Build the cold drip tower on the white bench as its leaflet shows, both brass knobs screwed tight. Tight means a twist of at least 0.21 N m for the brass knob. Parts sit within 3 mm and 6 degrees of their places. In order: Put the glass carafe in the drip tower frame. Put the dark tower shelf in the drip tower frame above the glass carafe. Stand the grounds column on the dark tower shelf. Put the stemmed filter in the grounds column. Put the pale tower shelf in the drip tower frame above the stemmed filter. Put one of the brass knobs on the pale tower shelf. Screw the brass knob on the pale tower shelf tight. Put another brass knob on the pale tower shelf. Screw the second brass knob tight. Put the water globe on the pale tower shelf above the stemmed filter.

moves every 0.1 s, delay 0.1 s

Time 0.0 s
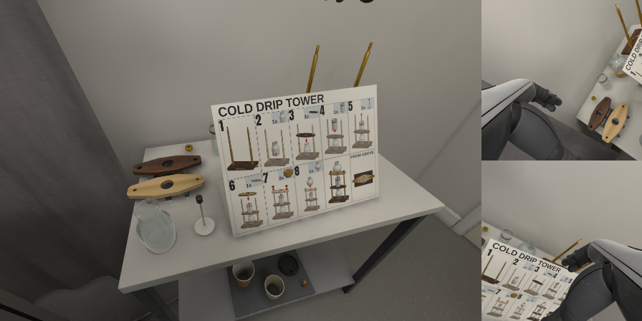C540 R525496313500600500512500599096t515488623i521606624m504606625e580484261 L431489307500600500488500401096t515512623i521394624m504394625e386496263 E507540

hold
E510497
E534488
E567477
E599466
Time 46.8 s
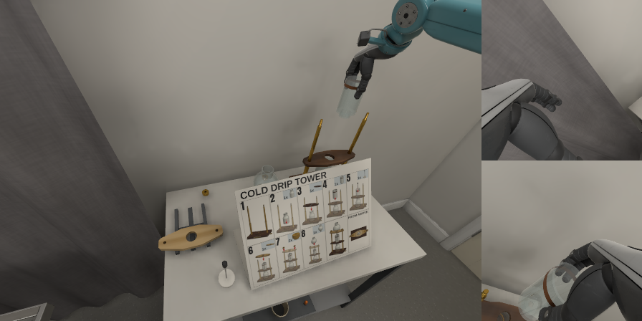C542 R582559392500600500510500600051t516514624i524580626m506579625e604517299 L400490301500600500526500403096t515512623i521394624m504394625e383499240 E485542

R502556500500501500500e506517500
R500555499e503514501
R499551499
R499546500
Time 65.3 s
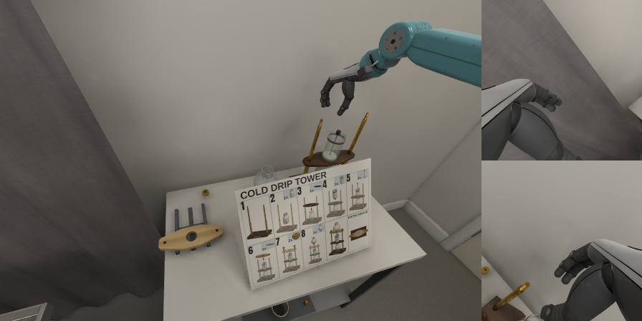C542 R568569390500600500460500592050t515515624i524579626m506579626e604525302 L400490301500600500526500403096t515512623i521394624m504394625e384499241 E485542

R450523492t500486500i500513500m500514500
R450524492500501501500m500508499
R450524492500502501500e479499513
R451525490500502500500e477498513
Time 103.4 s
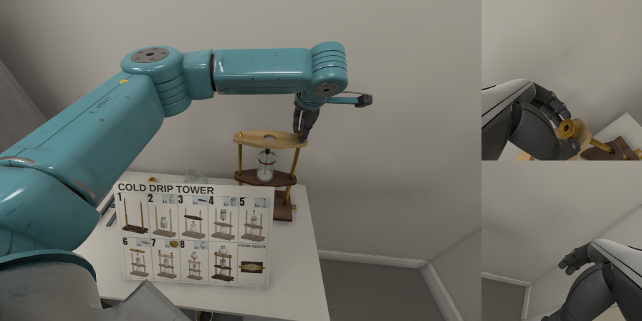C542 R676562277500600500555500584086t515496624i524597626m506597625e625533199 L540575364500600500505500400030t515475624i524430626m506430625e465530334 E533542

L501500499500463501500t500501500m500505500
L501500499500507501500t501497499i499500499m500500499
L499502500500541501500t502492498i499502499m500501499
L498501500500555500500e449498516
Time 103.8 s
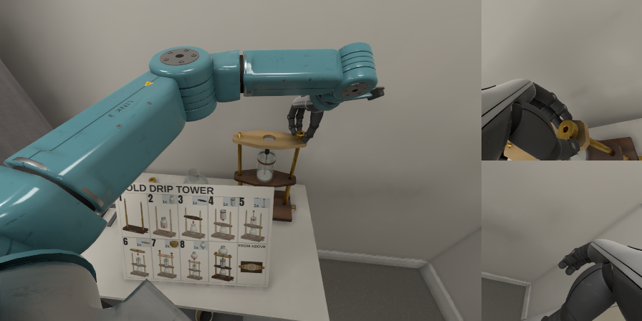C542 R676562277500600500555500584086t515496624i524597626m506597625e625533199 L541576364500600500529500404024t515474624i524434625m506435625e477529330 E533542

L499500499499557500500t500492498i500503499m500502499
L500500500499558500500t499492498i499505499
L500500500499557500500t499492498i499507498m500503499
L499500500499555499500t499491498m500504499
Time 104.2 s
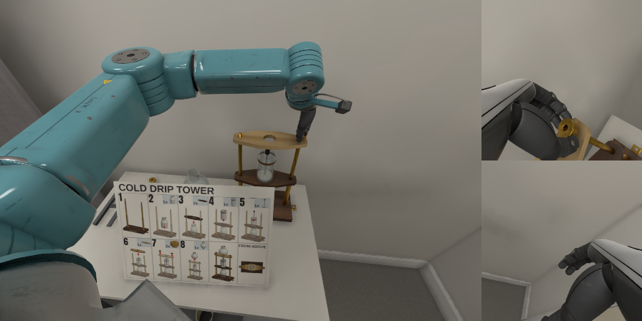C542 R676562277500600500555500584086t515496624i524597626m506597625e625533199 L541576364499600500450500414022t516471623i524434625m506435624e457530336 E533542

L499500500499552499500t499491498i499508498e481510502
L500500499499550499500m500505498
L500500499500549500500t500493498i499507498m500504498
L500500499499549500500t500497499i500503499m500502499
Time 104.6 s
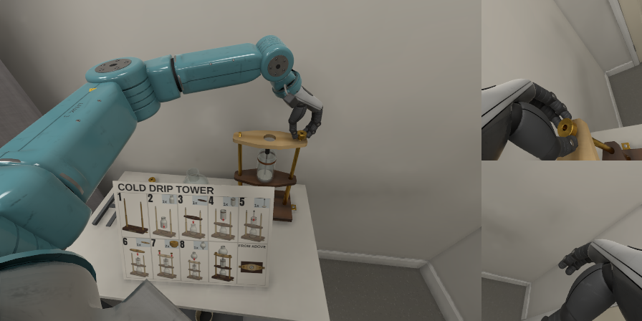C542 R676562277500600500555500584086t515496624i524597626m506597625e625533199 L540575363499600500405500470021t515470623i524433625m506435624e449534336 E533542

L499500499499549500500t501500500i500499500m500499500
L500500499499539499500t501501500i500499500
L500500498499521499500t501502500i500498500m500499500
Lt500502500
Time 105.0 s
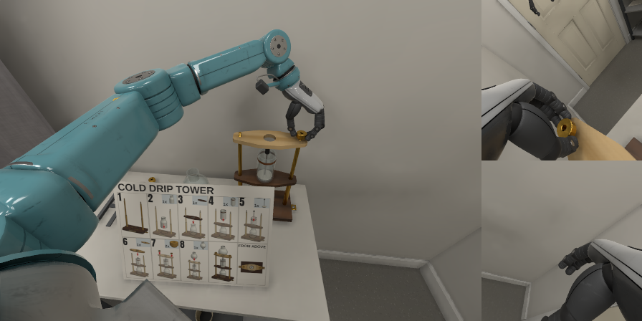C542 R676562277500600500555500584086t515496624i524597626m506597625e625533199 L541576364500600500404500529024t515471624i524432625m506433625e459539336 E533542

Li500499500
hold
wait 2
L500500501500480500500e481495502
L500500501500460501500
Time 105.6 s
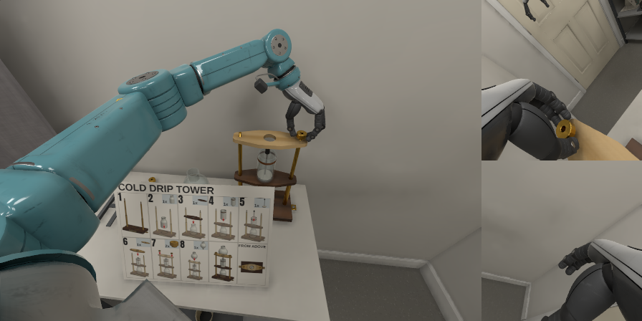C542 R676562277500600500555500584086t515496624i524597626m506597625e625533199 L541576363500600500405500531026t515472624i524431625m506432625e460539336 E533542

L499499499500452500500
L500499499500452499500
L500500500500452499500
L500500500500450499500e504495500
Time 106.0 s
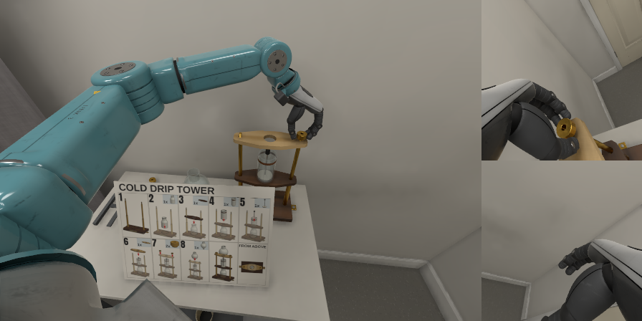C542 R676562277500600500555500584086t515496624i524597626m506597625e625533199 L541576364499600500407499462027t515473624i524431625m506432625e449534336 E533542

L500499500500448499500
L501499500500445500500
L501499500500443500500
L501500500501443500500t500502500m500499500e546488491
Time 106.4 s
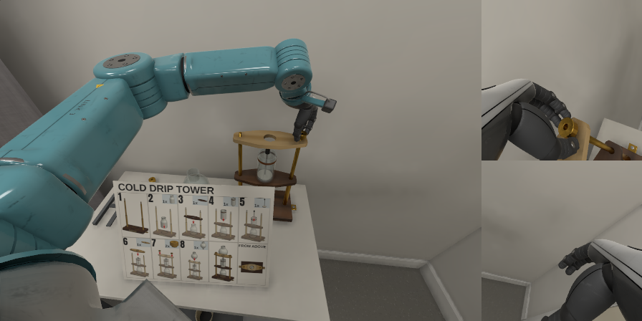C542 R676562277500600500555500584086t515496624i524597626m506597625e625533199 L540576363500600499450499413026t515473624i524431625m506432625e455532336 E533542

L500500500501443501500t500499501i500503500m500502501
L500499500500442501500t500500501i500505500m500504501e555495482
L500501499500453500500t500501500
L500501499500493500500t501498500i499500500m500500499
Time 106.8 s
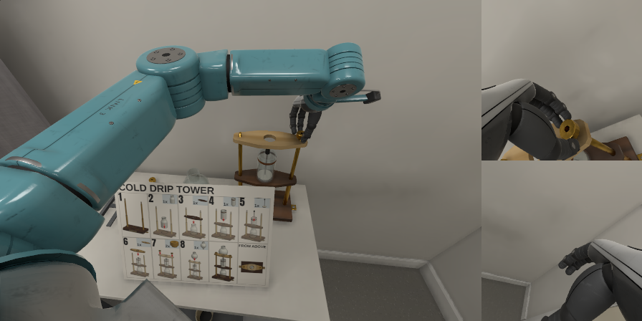C542 R676562277500600500555500584086t515496624i524597626m506597625e625533199 L541576364500600500530500405026t515474624i524433625m506433625e475529331 E533542

L500501500500533501500t501493498i499501499m500501498
L499500500500553501500t501488497i499504498m500503498e452496515
L499500500499557500500t501486497
L499500500499558500500t500487497i499505499m500504499
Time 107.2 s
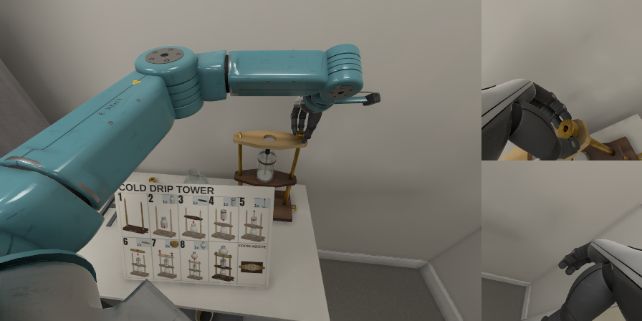C542 R676562277500600500555500584086t515496624i524597626m506597625e625533199 L541576363500600500505500400023t516472624i523434625m506436624e469529333 E533542

L499500500499557500500i499507499
L499500500499555500500m500506498
L500500500499553499500i499509498e477509502
L500500500499551499500
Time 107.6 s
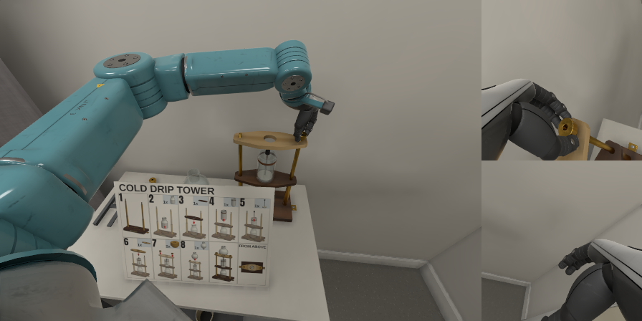C542 R676563277500600500555500584086t515496624i524597626m506597625e625533199 L541576364499600500431499427021t516470624i524433625m506435624e452533336 E533542

L500500499500549499500
L500500499500549499500t500495499i500504499m500503499
L499500499499550500500t501500500i500499500m500501500
L499500498499539500500t500501500m500499500
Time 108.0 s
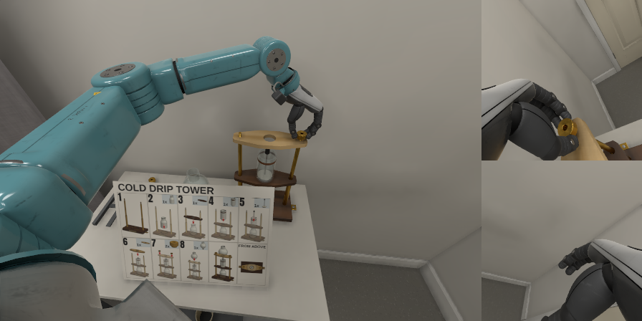C542 R676562277500600500555500584086t515496624i524597626m506597625e625533199 L541576364500600501400500490021t516470624i524433625m506435625e451537336 E533542

L500500498499503500500t500502500i500499500m500499500
L499500499500469500500t500502500i500498500m500498500e478492502
L499499499500454500500t500502500
L500500499500452499500m500500499
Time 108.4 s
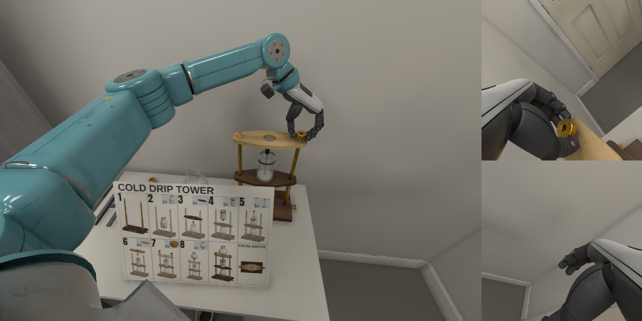C542 R676562277500600500555500584086t515496624i524597626m506597625e625533199 L540576364499600501400499501026t516472624i524431626m506432625e453538336 E533542

L501501500500451499500t500501500
L500500500500450499500i500501500e508495500
L500499500500447499500
L501499500500445499500
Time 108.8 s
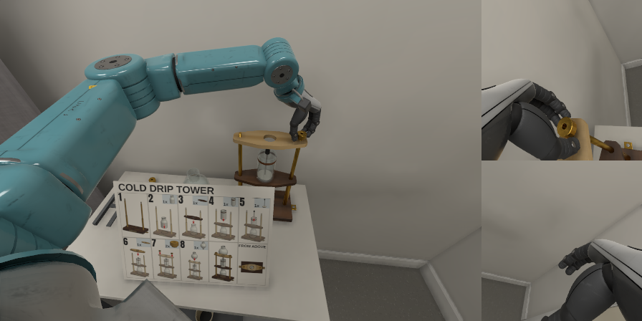C542 R676562277500600500555500584086t515496624i524597626m506597625e625533199 L540576363499600500423499436028t516473624i524430626m506432624e450533336 E533542

L501499500500443500500e541490494
L501500500500442500500t500501500e548487490
L501500500500442501500t499497500i500505500m500502501
L500500500500443501500i500506500m500503501
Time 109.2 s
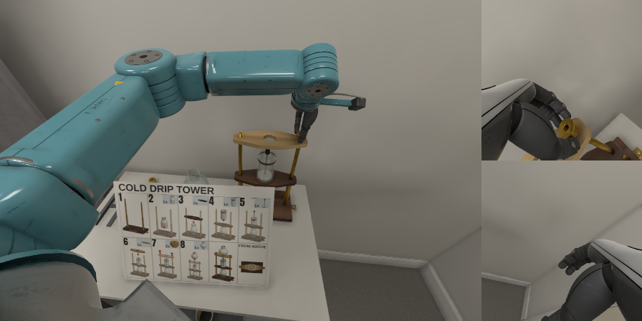C542 R676562277500600500555500584086t515496624i524597626m506597625e625533199 L541576364501600500493500400028t516474624i524431626m506432624e465530334 E533542

L500500499500460501500t500501500
L500500499500502501500t501498500i500501500m500499500e499498500
L500501500500539500500t502494499i499503499m500501499e464496513
L499501500500554500500t501488497i499506498m500503498
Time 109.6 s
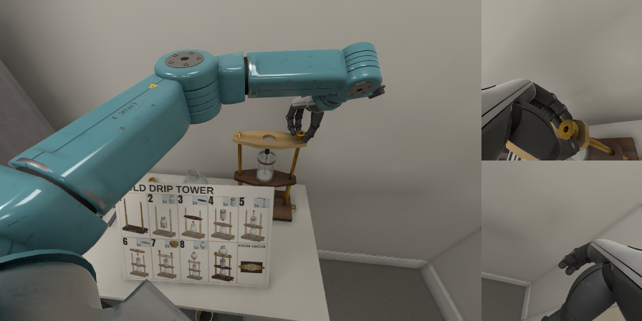C542 R676562277500600500555500584086t515496624i524597626m506597625e625533199 L540576364500600500539500408025t514474624i524435626m506434625e477529330 E533542

L499500499499557500500t501485496i499507498m500505498
L499500500499558500500t500487497e451504509
L499500500499557500500t499488497i499509497m500505499
L499500500500555500500
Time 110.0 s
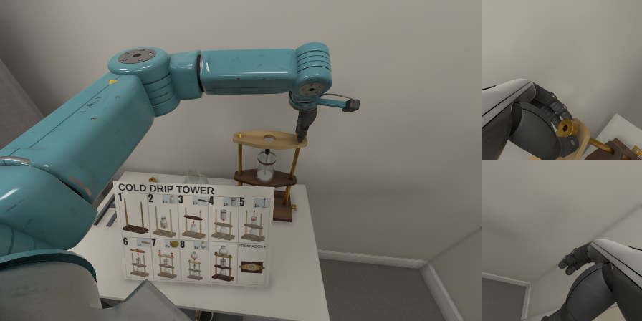C542 R676562277500600500555500584086t515496624i524597626m506597625e625533199 L541576363500600500461500408021t516471624i524434626m506435624e457530335 E533542

L499500500500553500500
L499500500499550499500i498510497
L499500500499549499500t500490497i498509497
L499500499499549500500t500496499i499504499m500502499
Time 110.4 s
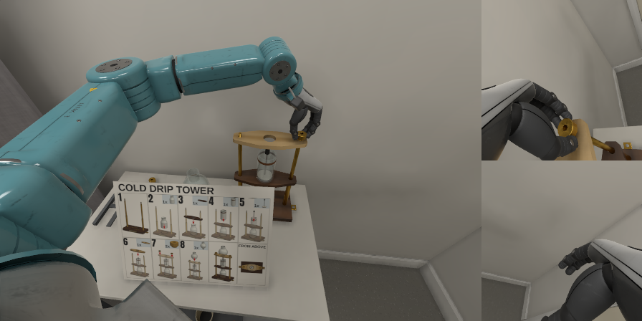C542 R676562277500600500555500584086t515496624i524597626m506597625e625533199 L541576364499600501408500461021t515470624i524434625m506435625e449535336 E533542

L499500499499549500500t500501500i501500500m500500499
L500500499499532499500i501499500m500499500
L500500499499495499500t500502500i500499500m500499500e496497501
L499500499500464500500t500502500i500498500m500498500
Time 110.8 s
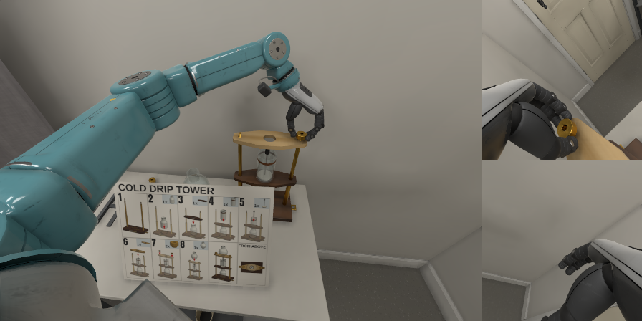C542 R676562277500600500555500584086t515496624i524597626m506597625e625533199 L541576364500600500402500521023t514471624i525433626m506433624e457539336 E533542

L499500499500453500500t501502500i500498500m500498500
L500500500500452500500i500498500
L500500500500450500500e499492500
L500500500500448499500
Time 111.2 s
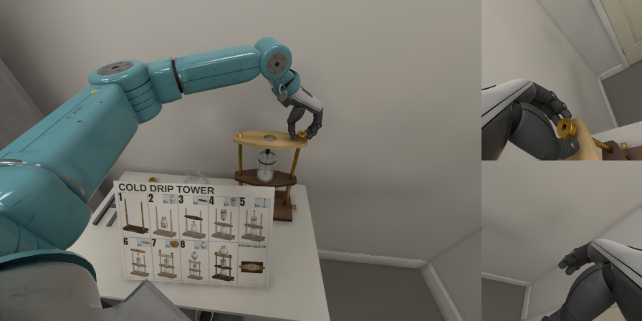C542 R676562277500600500555500584086t515496624i524597626m506597625e625533199 L540576364499600500410499456028t515473624i525430626m506431625e449534336 E533542

L501499500500445499500m500501500
L501498500500443499500i500501500
L501499499500443500500t500501500e543490493
L501500500500443500500i499502500m500499501e550489489
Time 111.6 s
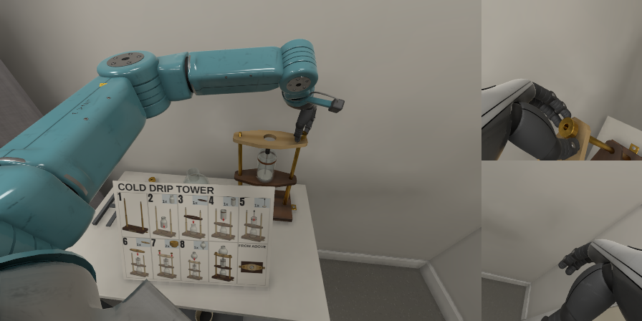C542 R676561277500600500555500584086t515496624i524597626m506597625e625533199 L540575363500600500459500409028t515474624i525430626m506431625e457532336 E533542

L501500501501442501500t500497501i499506500m500504501
L500501500500443501500
L500501499500471501500t501500500i500502500m500502500
L500501499500515501500t501496499i500501499m500500499e487497505
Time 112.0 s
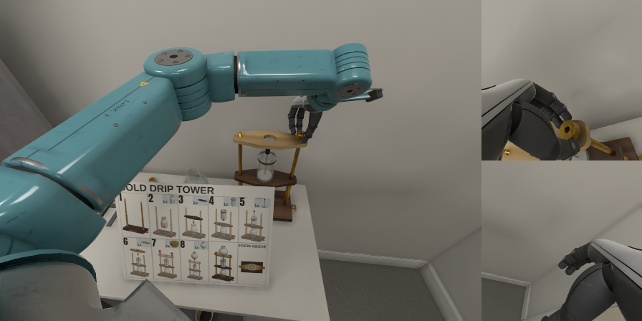C542 R676562277500600500555500584086t515496624i524597626m506597625e625533199 L541576364500600500539500408025t514474625i524435626m506434626e478530330 E533542

L499501500500546500500t501493498i499503499m500501499
L499500500499556500500t501492498m500502499
L499500500499558500500t500490497i499504498m500503498e449503512
L500500500499558500500t500489497i499506498m500503498
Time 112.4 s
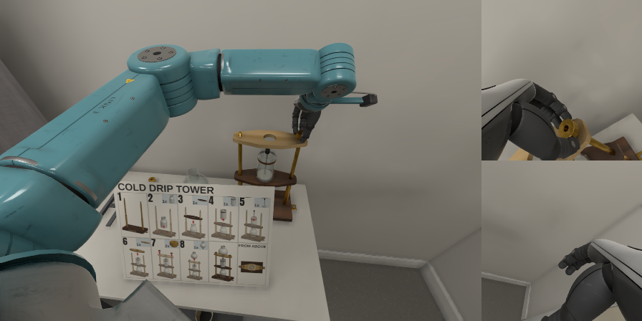C542 R676561277500600500555500584086t515496624i524597626m506597625e625533199 L541575363500600500485500401022t516472624i524434626m506435625e461530335 E533542

L499500500499557500500t500489497i499507498m500503499
L499500500499554499500t500489497i499509498m500505499e471508502
L500500499499552499500
L500500499500550499500t499490498
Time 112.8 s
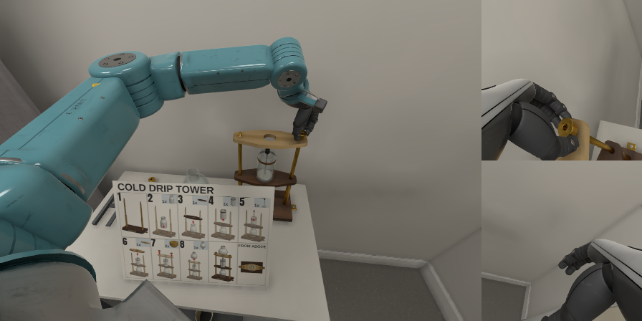C542 R676562277500600500555500584086t515496624i524597626m506597625e625533198 L540576363499600500425499434021t516470623i524433625m506435624e450532336 E533542

L500500499499549499500t500493498i499507498m500504498
L500500499499549500500t501498499i500502499m500502499
L499500499499549500500t501501500i500499500m500499500
L499500498499537499500t501501500i500499500m500499500
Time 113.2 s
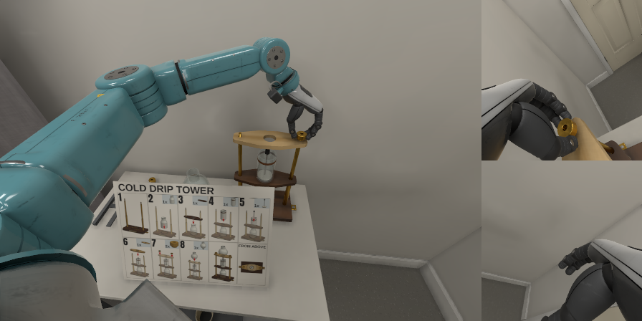C542 R676562277500600500555500584086t515496624i524597626m506597625e625533199 L541576364499600501400499499022t515470624i524433625m506434625e453538336 E533542

L500500498499518499500t501502500i500498500m500499500
Lm500499500
Li500499500
Lt500501500
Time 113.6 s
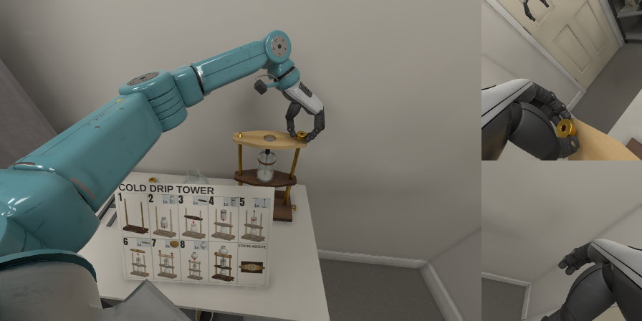C542 R676562277500600500555500584086t515496624i524597626m506597625e625533199 L541576364500600500405500532026t516472624i524430625m506432625e461539336 E533542

hold
hold
Lm500501499
L501499500
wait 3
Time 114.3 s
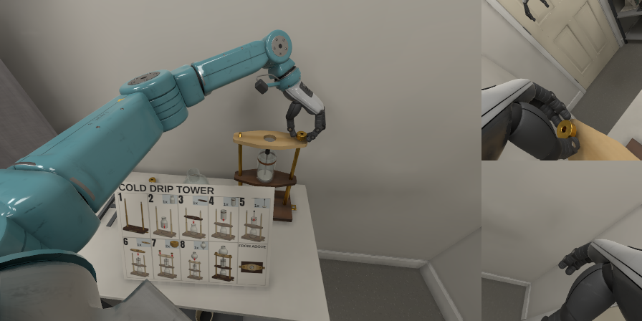C542 R676562277500600500555500584086t515496624i524597626m506597625e625533199 L541576363500600500405500532027t516473624i524431625m506432624e461539336 E533542

L500501501500480500500
L500501501500460501500e466493503
L499500499500452500500
L499499499500452499500t500501500m500499501
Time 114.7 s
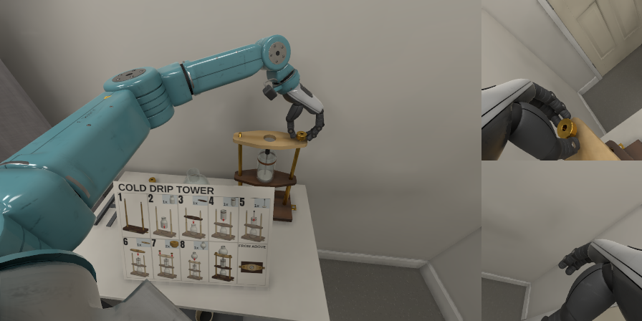C542 R676562277500600500555500584086t515496624i524597626m506597625e625533199 L541576364499600500400499496027t516473624i524431625m506432624e454538336 E533542

L500500499500451499500
L500500500500448500500e506495500
L501499500500446500500
L501499500500444499500t499501500
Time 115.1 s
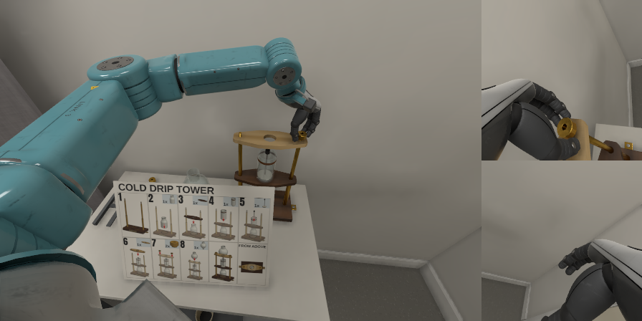C542 R676562277500600500555500584086t515496624i524597626m506597625e625533199 L541576363499600500428499431028t516474624i524430625m506431625e450533336 E533542

L501499500500443499500e539489494
L500500500500442500500t499501501e548486490
L500500501500442501500t500498501i500504500m500503500
L500501500500442501500t500497501i500505500m500504500
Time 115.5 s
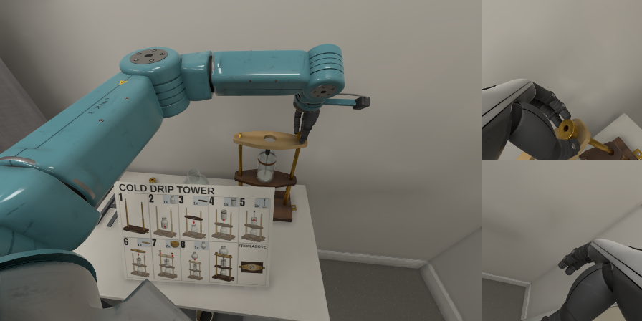C542 R676562277500600500555500584086t515496624i524597626m506597625e625533199 L541576364501600500502500400029t515475624i524431625m506431625e465530334 E533542

L500500499500456501500t500498500i500505500m500505500
L500500499500497501500t500497499i500500499m501500500e504498498
L499501500500536501500t501492498i499501499m500501499e467495512
L498501500500554500500t501487497i499504499m500503498
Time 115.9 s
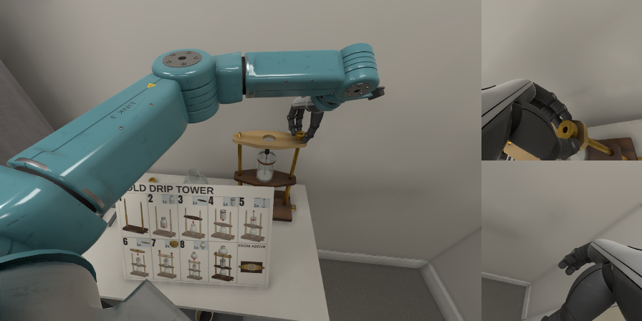C542 R676562277500600500555500584086t515496624i524597626m506597625e625533199 L541576364500600500533500406024t515474624i524434625m506435625e478530330 E533542

L499500500499557500500t501486496i499505499m500504498
L499500500499558500500i499506499m500505499
L499500500500557500500t500487496i499507498e457506506
L499500500500555500500t499488497m500506498
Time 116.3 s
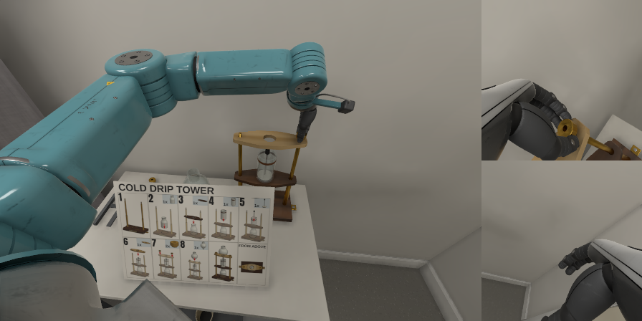C542 R676562277500600500555500584086t515496624i524597626m506597625e625533199 L541576363500600500453500412021t516470624i523434625m506435625e458531336 E533542

L500500500499553500500
L500500500499551500500i499508498
L499500500499549499500t500489497
L499500500499548499500t500495499i500503499m500503499
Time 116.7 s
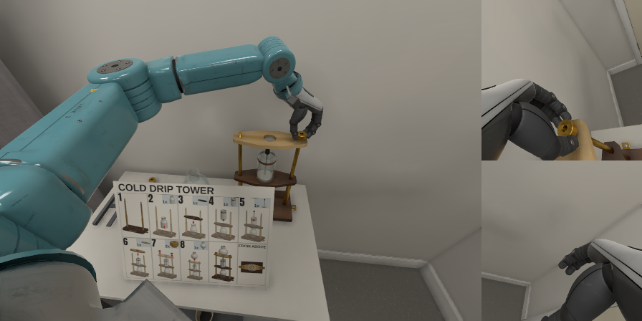C542 R676562277500600500555500584086t515496624i524597626m506597625e625533199 L541576363499600501406499467021t516470624i523434625m507435625e449535336 E533542

L500500500499549500500t501500500i500499500m500501500
L500500499499536500500t500501500m500499500
L500500499499499499500t500502500i500499500m500499500e497498500
L499500499500466500500t500502500i500498500m500498500
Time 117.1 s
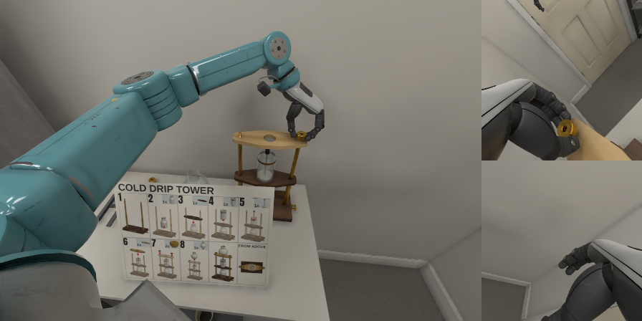C542 R676562277500600500555500584086t515496624i524597626m506597625e625533199 L541576363500600500402500521024t516472624i523433625m507433625e458539336 E533542

L499500499500453500500m500498500
L500500500500452500500
L501500500500450500500e495492499
L501500500500448499500i500501500
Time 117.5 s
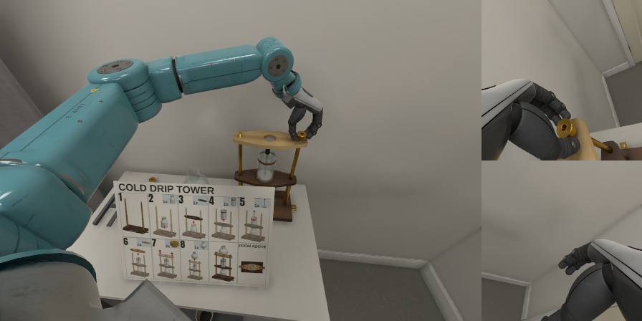C542 R676562277500600500555500584086t515496624i524597626m506597625e625533199 L541576363499600500410499457028t516473624i524431625m507431625e449535336 E533542

L501500500501445499500
L501499500501444500500t499502500
L501499500500443500500
L500500500500442500500e549490490
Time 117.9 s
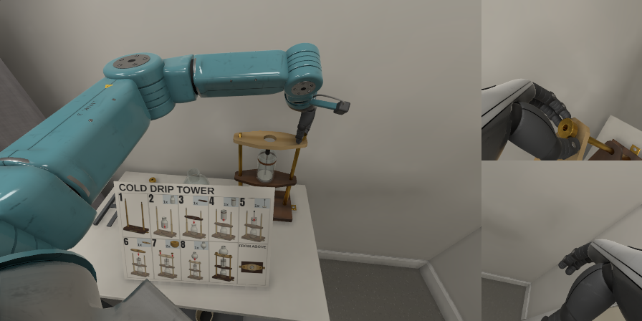C542 R676562277500600500555500584086t515496624i524597626m506597625e625533199 L541576364500600500467500406028t516474624i524431625m507431625e457532336 E533542

L500500500500442501500t500496500i500504500m500505500
L500499500500443501500
Lt500501500i500504500
L500501499500511501500t501496499i500499500m500499500e491497503
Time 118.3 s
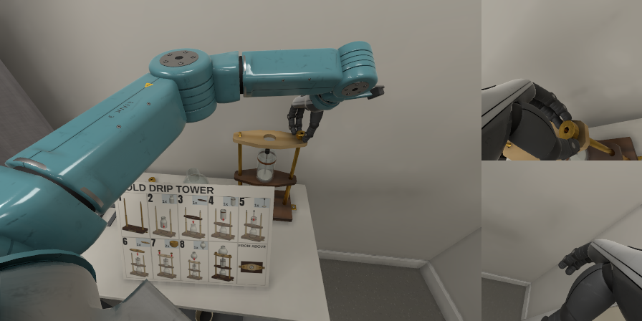C542 R676562277500600500555500584086t515496624i524597626m506597625e625533199 L541575363501600500544500410024t514474625i524435625m507435625e477530330 E533542

L499501500500544500500t501491498i500502499m500501499
L499501499500556500500t501488497i499503499m500503498
L499501500500557500500t500487497i499504499e449502512
L500500500499557500500i499505498m499504498
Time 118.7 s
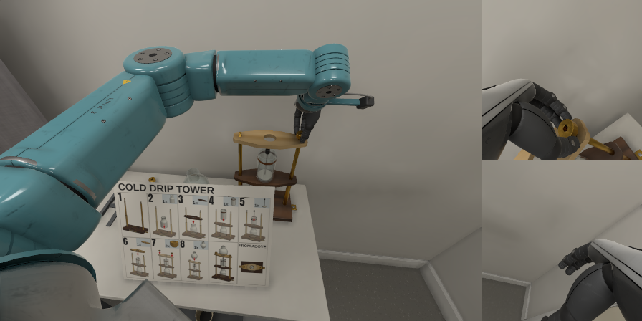C542 R676562277500600500555500584086t515496624i524597626m506597625e625533199 L541576363500600500487500401022t516471624i524434625m507435624e467530334 E533542

L499500500499557500500t500488497i499507498m499505498
L499500500499555500500m500506498
L500500500500552499500i499508498
L500500500499550499500t499489497
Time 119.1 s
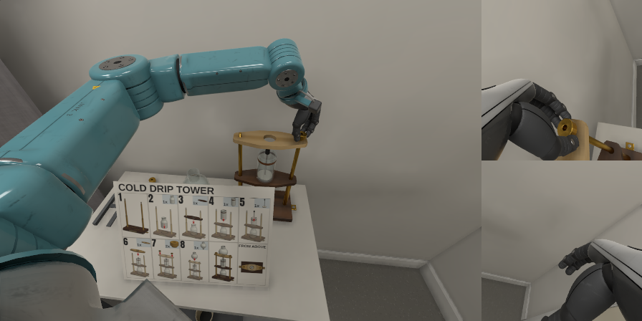C542 R676562277500600500555500584086t515496624i524597626m506597625e625533199 L541576363499600500420499440021t516470624i523433625m506435624e451533336 E533542

L500500500499549499500t500491498i500507499m500505499
L500500500499549500500t500497499i500503499m500502499
L500500500500549500500t501500500i500499500m499500500
L500500499500525499500t501501500i499498500m500499500e517500499
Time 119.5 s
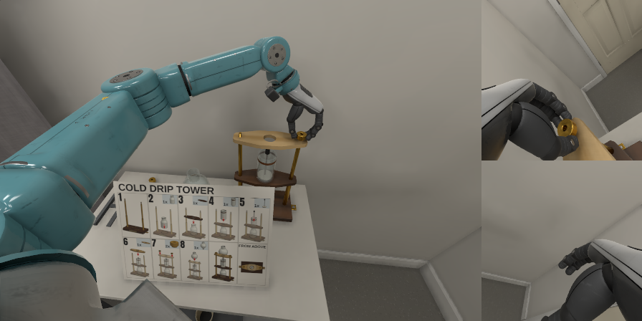C542 R676562277500600500555500584086t515496624i524597626m506597625e625533199 L541576364499600500400499507022t516470624i524433625m506434625e453539336 E533542

L500500499500486499500t500502500i499498500m500498500
L499499500500460500500i500498500
L499500499500453500500
L500500500500452500500
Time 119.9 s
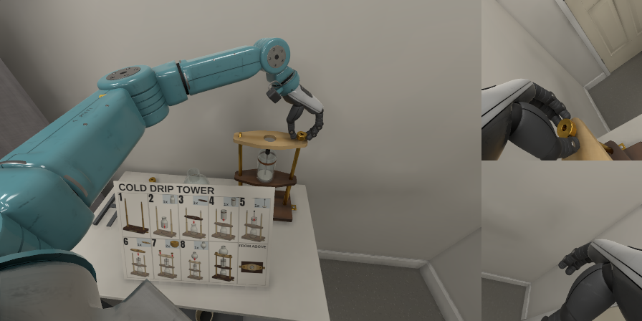C542 R676562277500600500555500584086t515496624i524597626m506597625e625533199 L541576364499600500401499485027t516473624i523431625m506432625e452538337 E533542

L501500500500450500500e501493500
L501500500500447499500i500501500
L501500500500444499500
L501498500500443500500t500502500
